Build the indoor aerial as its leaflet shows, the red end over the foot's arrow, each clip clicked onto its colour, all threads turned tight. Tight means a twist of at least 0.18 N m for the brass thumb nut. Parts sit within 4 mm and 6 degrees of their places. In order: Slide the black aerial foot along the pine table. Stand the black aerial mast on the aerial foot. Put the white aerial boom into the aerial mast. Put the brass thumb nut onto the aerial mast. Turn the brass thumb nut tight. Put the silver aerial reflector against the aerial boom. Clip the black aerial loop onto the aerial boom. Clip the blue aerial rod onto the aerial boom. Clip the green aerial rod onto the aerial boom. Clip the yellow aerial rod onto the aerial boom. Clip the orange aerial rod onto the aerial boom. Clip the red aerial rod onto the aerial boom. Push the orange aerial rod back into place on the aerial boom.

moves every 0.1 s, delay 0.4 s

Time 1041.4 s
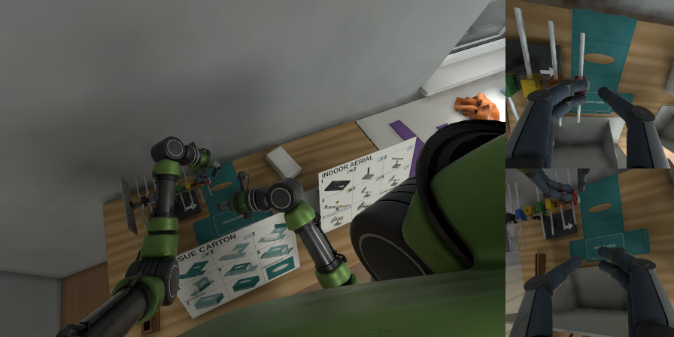C560 R483674317465588532592525531024t500479645i512520646m488520646e563649233 L457694353506600504592493538016t500521646i512488642m488488642e440648259

Li500476509m500475509
Li500474509m500473509
Li500472509m500472509
Li500471509m500470509
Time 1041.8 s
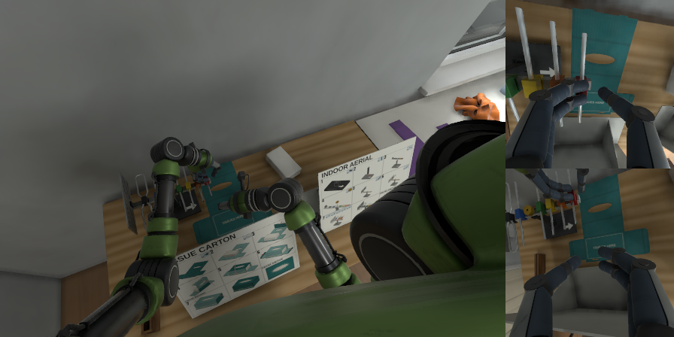C560 R483674317465588532592525531024t500479645i512520646m488520646e562649233 L456694353506600504592493538014t500521646i512490642m488490641e440648259

Li500470508m500469508
Li500469507m500469507
Li500469506m500468506
Li500468506
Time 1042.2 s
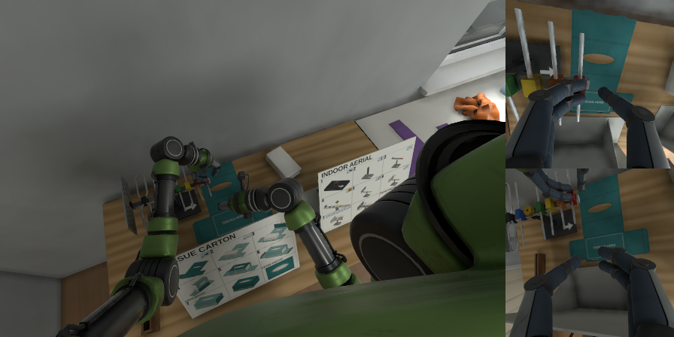C560 R483674317465588532592525531024t500479645i512520646m488520646e562649234 L456693353506600504592493538017t500521646i512487644m488487644e440648259

Li500468506m500468506
L495521495i500468506m500468506
L497516496i500467506
L498510497i500467505m500468506
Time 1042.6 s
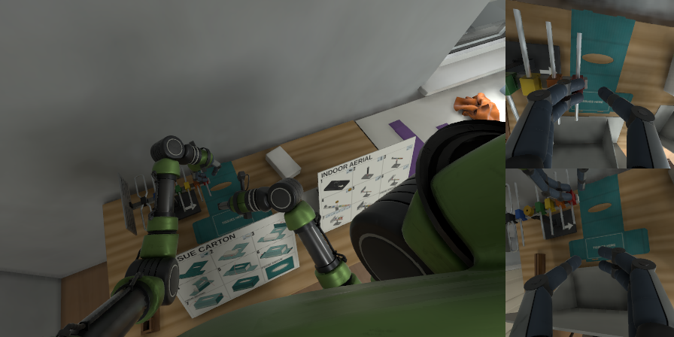C560 R483674317465588532592525531024t500479645i512520646m488520646e562649234 L457692353506600504592493538020t500521646i512484645m488484645e439648259

L498502497m500468505
L496496496i500469504
R498500500 L493493495i500473502
L492490494i500482501m500481501
